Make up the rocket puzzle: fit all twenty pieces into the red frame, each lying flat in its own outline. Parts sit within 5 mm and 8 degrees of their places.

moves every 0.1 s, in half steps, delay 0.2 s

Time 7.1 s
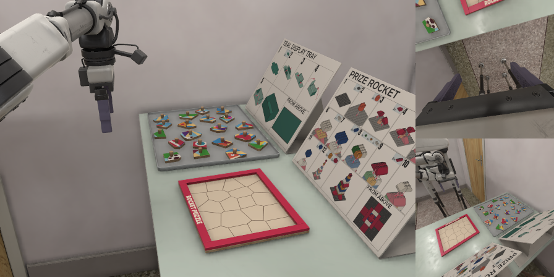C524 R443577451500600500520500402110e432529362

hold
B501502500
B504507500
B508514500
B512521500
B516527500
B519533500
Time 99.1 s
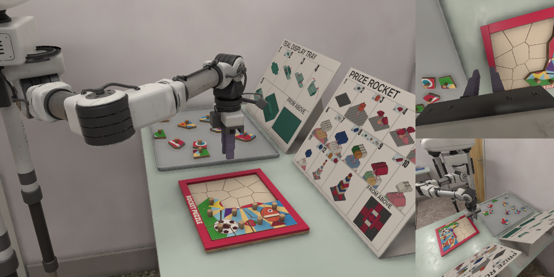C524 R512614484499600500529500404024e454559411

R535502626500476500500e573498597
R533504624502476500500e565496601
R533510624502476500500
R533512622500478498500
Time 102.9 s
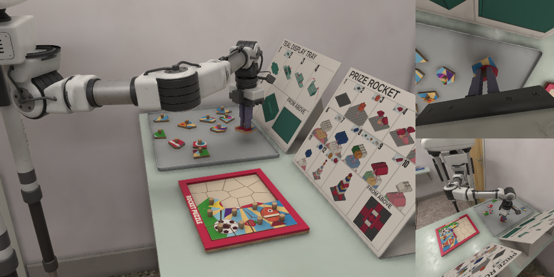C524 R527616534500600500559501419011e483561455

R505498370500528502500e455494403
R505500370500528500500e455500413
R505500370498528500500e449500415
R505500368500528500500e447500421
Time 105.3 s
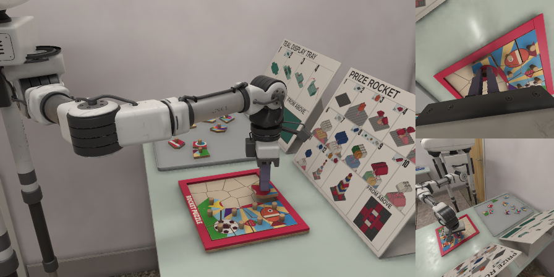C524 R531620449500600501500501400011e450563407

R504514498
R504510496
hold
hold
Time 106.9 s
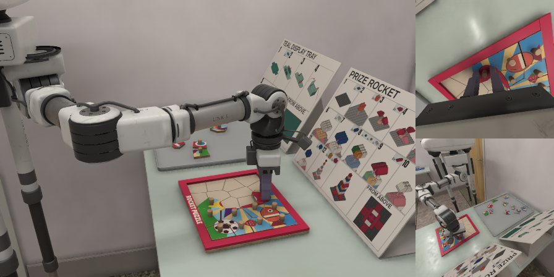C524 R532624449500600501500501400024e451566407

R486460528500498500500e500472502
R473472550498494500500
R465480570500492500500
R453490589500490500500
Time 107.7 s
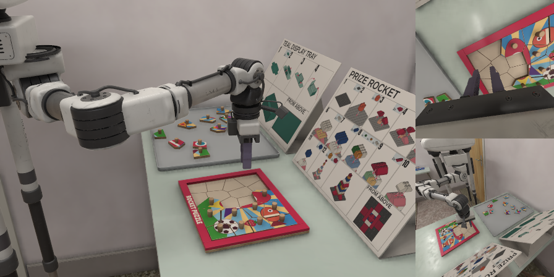C524 R520614470501600500508500400024e452560409

R441502611500488500500e538496536
R443502611500488500500e542494542
R443504611500488500500e545500549
R443508611502490502500e549504559
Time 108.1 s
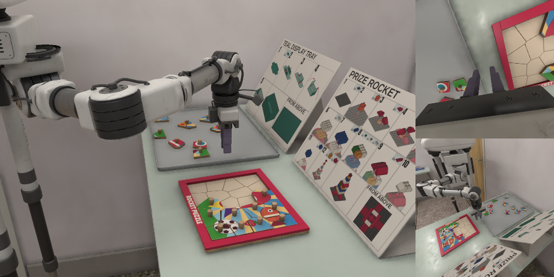C524 R509614492500600499516499401024e459558415

R443512607502490502500e549504565
R449516597500490500500e545502565
R455518584500490500500e537502556
R467514562
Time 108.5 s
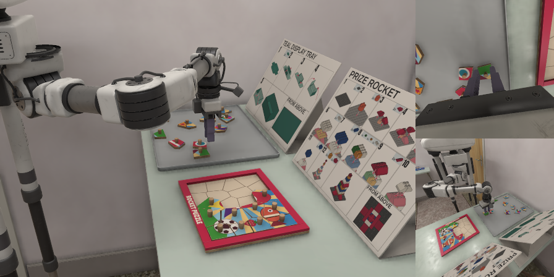C524 R497616514500600500524500403024e469558426

R480510542502496500500
R490506520
R496502508500498500500
hold
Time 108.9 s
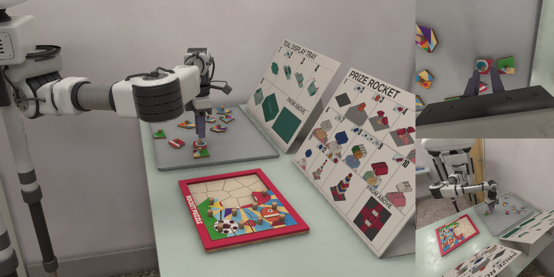C524 R492618526500600500528500404024e475559436

R500500500
hold
R500506498
R500516498502498502500
R500524500
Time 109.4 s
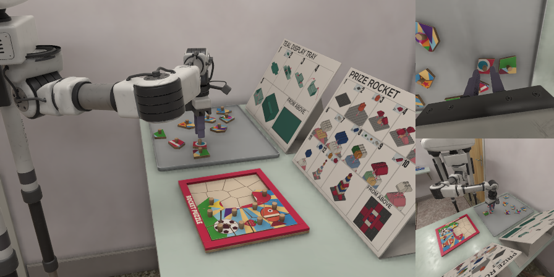C524 R491619526500600500528500404024e475559437

R500528500
R500524500
R500518500
R500510500
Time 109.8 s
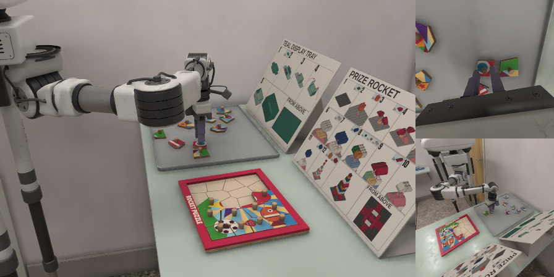C524 R491623526499600500529501404024e475562436

hold
R500502500
R500500500500500500476
hold
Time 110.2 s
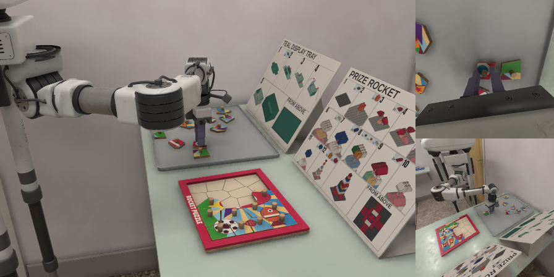C524 R491625526499600501529501404024e475563436

hold
hold
hold
hold
hold
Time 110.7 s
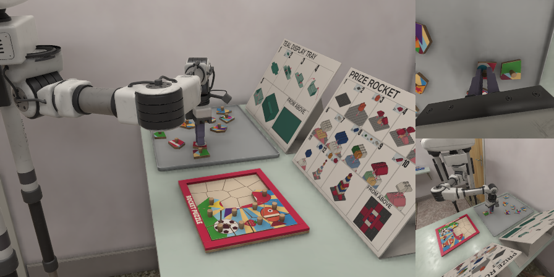C524 R491625526499600501529501404011e475563436

hold
R500480500
R500460498
R504450486500506500500e490470486
R510458472500512500500
R519468448500522500500
R527478428500530500500
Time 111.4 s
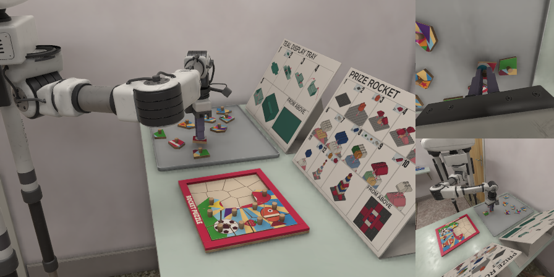C524 R491619525499600501528501404011e475560435

R535488406500540500500e453492433
R539494394500546500500e445492429
R541498386498550500500e441494429
R543500384498550500500e441498435
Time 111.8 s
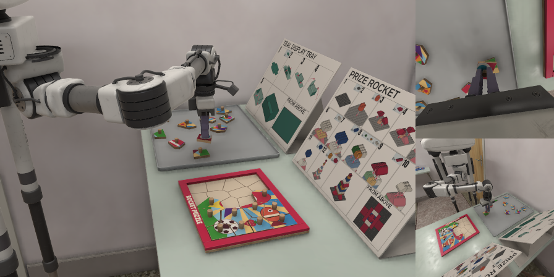C524 R496614512499600501509501400011e468558425

R543500384500550500500e441500441
R541500384500550500500e443498449
R541502384500550500500
R543504386498550500500
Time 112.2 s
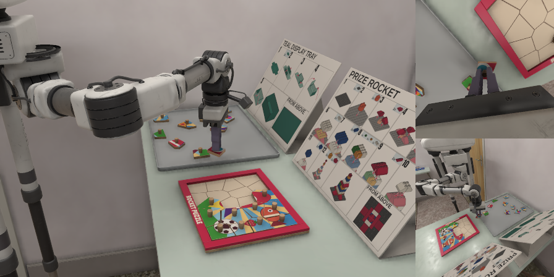C524 R505614489499600501474501403011e456557412

R543506386498550500500e458500470
R541508388498548500500e464498476
R537512398500544500500e470504480
R531514414500536500500e476510484
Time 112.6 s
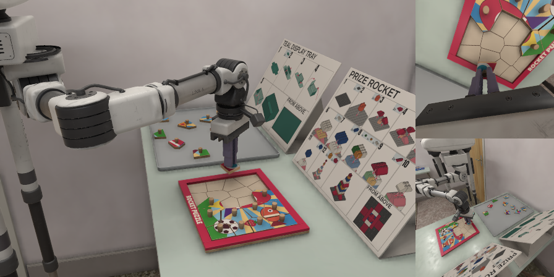C524 R513614466499600501443500418011e446558405

R523512436498528500500e484504490
R516508456498518498500
R508504478498510498500
hold
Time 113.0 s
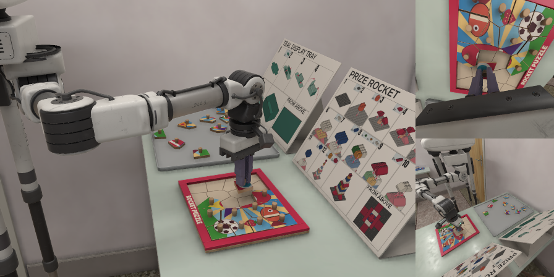C524 R519617448499600501423500436011e441559402

hold
hold
R500506500502500502500
R500514500
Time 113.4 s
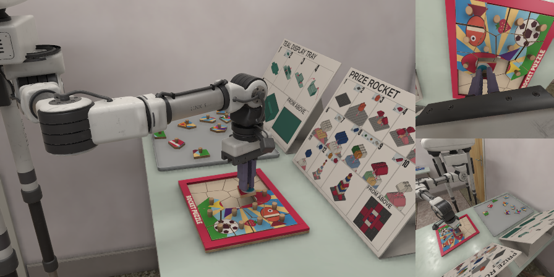C524 R520617446500600500420500439011e441559401

R500522500
R500522502
R500520502
R500518500
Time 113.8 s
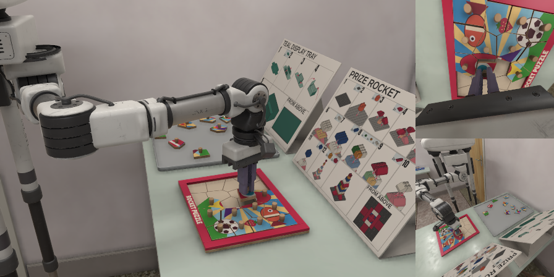C524 R520620446499600501420500439011e441561401

R502516498
R504510498
R504504498
hold
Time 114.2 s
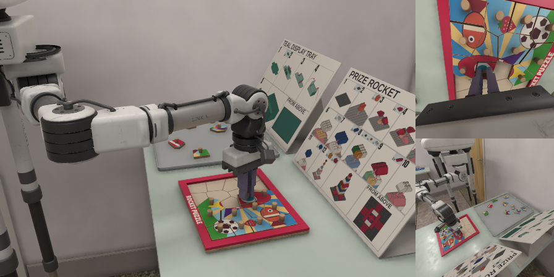C524 R521624445499600501420500439011e441563401

R500500500
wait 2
R500500500502498500513
hold
R500500500500500500500
hold
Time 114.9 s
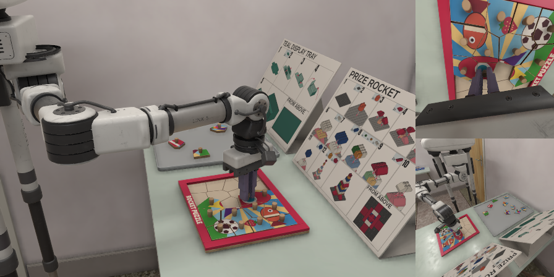C524 R521624445499600502421501439011e442563401

hold
hold
hold
hold
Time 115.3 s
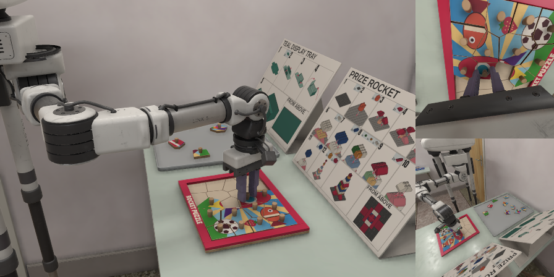C524 R521624445499600501421500439024e442563401

R500482500
R500464502
R492454514e496472500
R482462530e498472502
R469472554500502500500e502478504
R457482574e504486504
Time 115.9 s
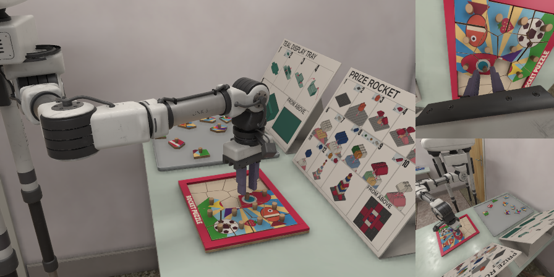C524 R520619446500600502421501439024e441561401

R445488597500502500500e514488510
R437494611500502500500e520488514
R433498621500504500500e530492520
R431500619e538488528
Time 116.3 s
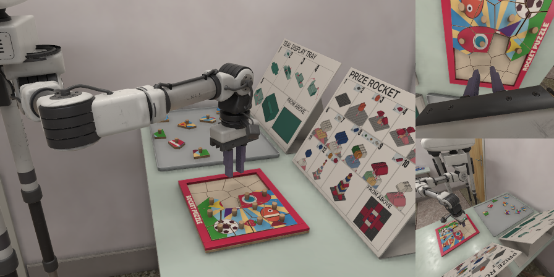C524 R513614460500600501420500440024e442557402

R431500621500504500500e546488535
R431500619e554488545
R431502621e561490555
R431506621500502502500e567490565
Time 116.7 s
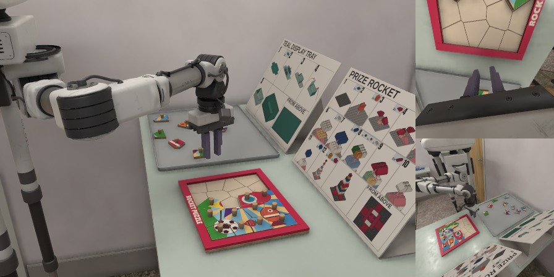C524 R499614484500600500419500442024e449554408

R429510621500504502500e571492577
R431512617500504500500e569492583
R439514605502504500500e561496585
R449516589e551500579
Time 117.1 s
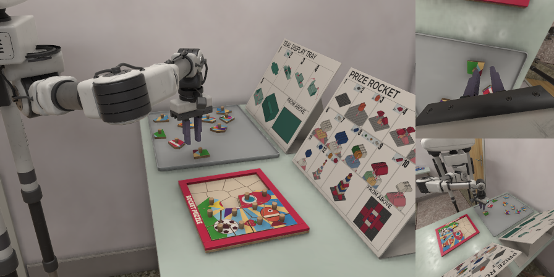C524 R485615508500600500418499443024e463552420

R461516568
R473512546
R486506522500502500500
hold
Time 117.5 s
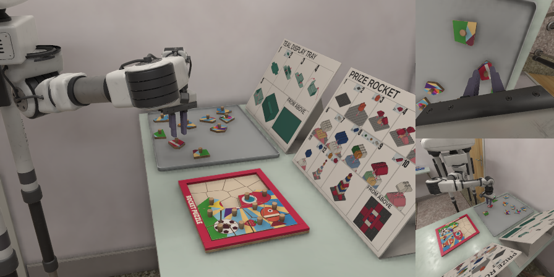C524 R474618526500600500417500445024e474551436

R500500500500500500500
R502500500
hold
R502504500
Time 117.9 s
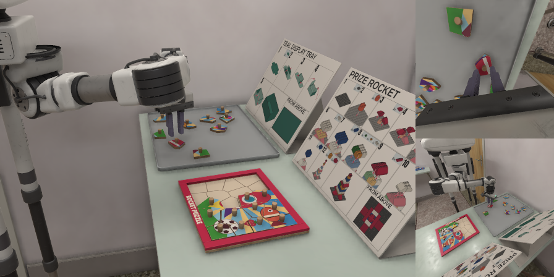C524 R473619529500600500416500446024e475552439

R500514500500498500500
R502524500
R500528500
R500524500
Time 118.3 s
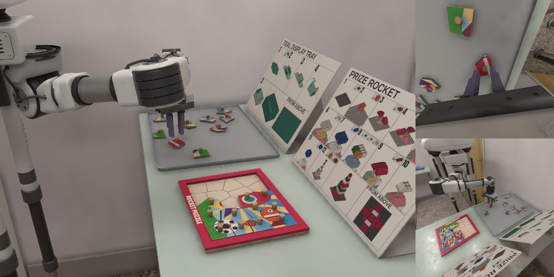C524 R473620529500600500416500445024e475553439

R500516500
R500510500
hold
hold
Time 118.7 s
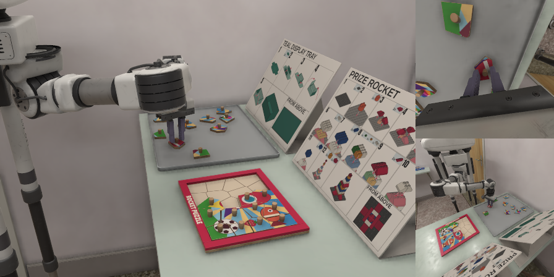C524 R473624529499600500417500445024e476555439

hold
R500500500500500500476
hold
hold
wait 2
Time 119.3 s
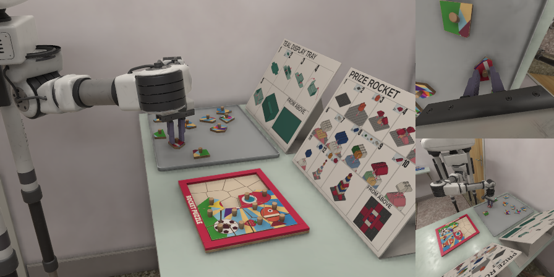C524 R473625529499600500417500445024e476555439

hold
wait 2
R500480500
R500458498500498500500e494476498
R504450492500492500500e490474488
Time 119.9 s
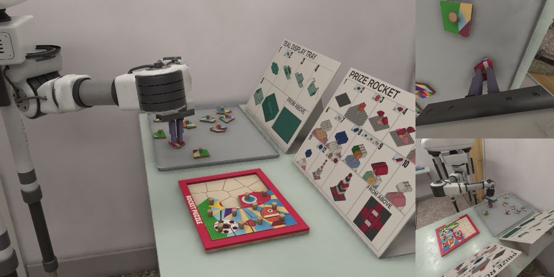C524 R473625529499600500417499445011e476555439

R508458480500482500500e484480478
R516470464500470500500
R523478450500456500500
R529486438500442500500
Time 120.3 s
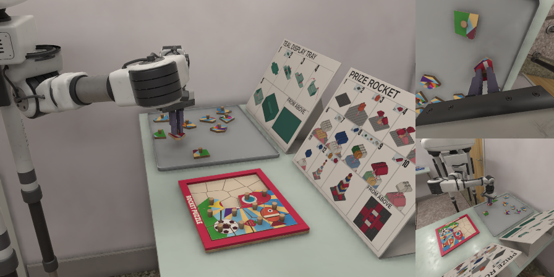C524 R474616527500600500422500438011e474551437

R533494428500434500500
R535498422500430500500e455520435
R535500420498428500500e455518441
R535500422498428500500e455516445
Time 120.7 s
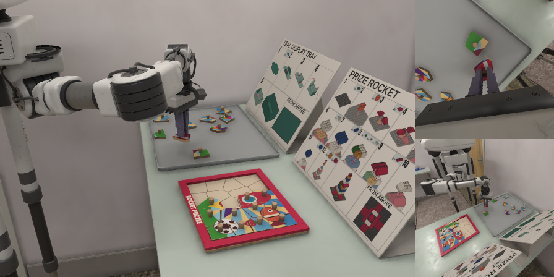C524 R480614514500600501452501412011e467554426

R535500422498428500500e455520449
R535500422500428500500e453522451
R535500422500428500500e452520455
R535500422500428500500e454516461
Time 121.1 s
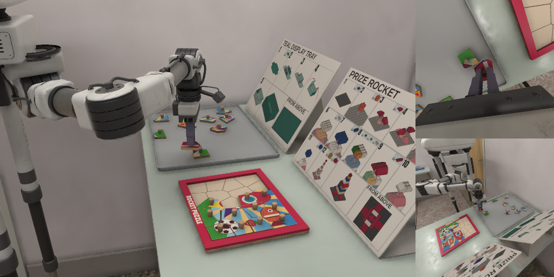C524 R487613498499600500499500400011e458558414

R537500422498426500500e456514464
R535500422498426500500e460514470
R535502422500428500500e460516472
R535500422500428500500e464516476
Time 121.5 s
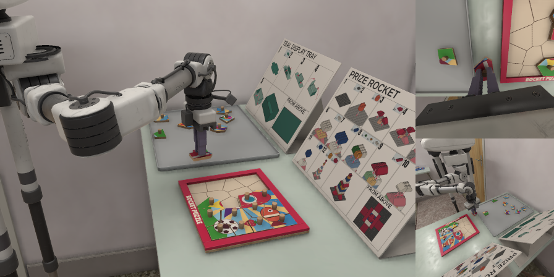C524 R494613483499600500548501412011e448562406

R535500420500428500500e464510478
R535502422500428498500
R535506422500428498500
R537504424500426500500
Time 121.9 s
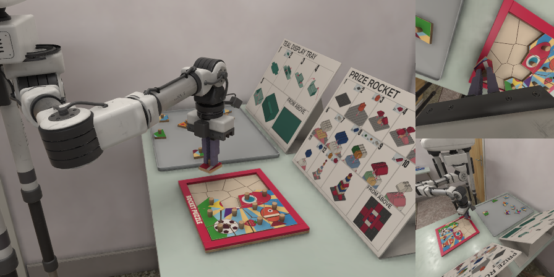C524 R501614467499600501584501445011e441565401

R535508424498428500500e478506488
R531512432498436500500e486506492
R525512440500446498500e488504494
R518512456500460500500
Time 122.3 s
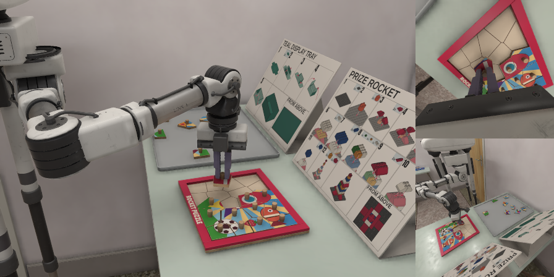C524 R508615452499600501600501491011e436567398

R514508470500472500500
R508504486500484500500
hold
hold
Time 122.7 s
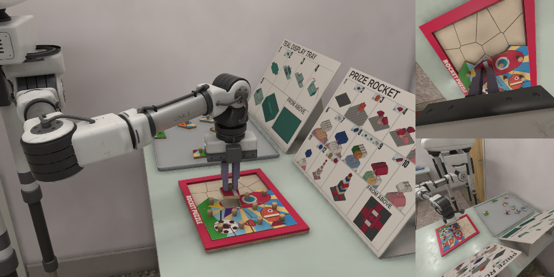C524 R511617444499600501599501517011e434568397

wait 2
R498508502
R498516502498500498500
R498522502
R498522502
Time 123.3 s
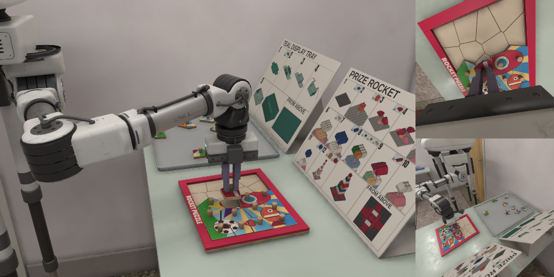C524 R511617444499600501598500518011e434569397

R500522500
R500522498
R500516496
R498510496
